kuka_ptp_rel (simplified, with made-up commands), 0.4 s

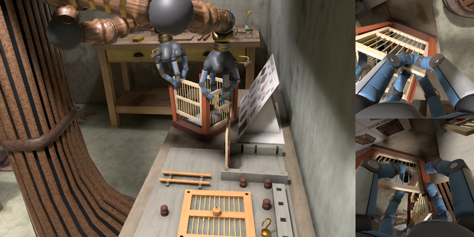R joints 20 77 -101 92 81 -79 -124, 634 35 210, -7 3 -100, -95 -30 6, 56, tips 0 -40 179, 40 0 179, 13 36 177, -46 0 180. L joints -86 69 112 139 -48 -90 -37, 463 130 231, 19 -9 -98, -93 -33 -15, 0, tips 0 7 178, 8 0 177, 3 -8 177, -6 -8 173. Torso joints 490. Camera 584 -1123 673, -9 89 -44, 100 7 -7

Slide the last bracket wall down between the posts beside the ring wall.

R: PTP_REL {A1 0.30, A2 0.79, A3 0.97, A4 0.17, A5 0.84, A6 -0.94, A7 -0.45}
R: GRIP(49.8)
R: SET_thumb({thumb_x 0.0, thumb_y 9.1, thumb_z -0.1})
R: SET_index({index_x -10.0, index_y 0.0, index_z 0.0})
R: SET_middle({middle_x 12.8, middle_y -42.0, middle_z -3.2})
R: SET_ring({ring_x -16.0, ring_y 12.2, ring_z 5.8})
L: PTP_REL {A1 -0.04, A2 0.01, A3 0.03, A4 0.05, A5 0.03, A6 0.00, A7 -0.02}
